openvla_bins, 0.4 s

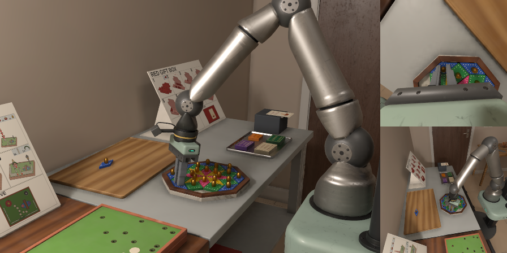R -30 153 1224, -13 96 24, -39 -27 88, 12. Camera 526, 1 -96 -28

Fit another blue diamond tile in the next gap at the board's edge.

128 128 128 127 128 127 61
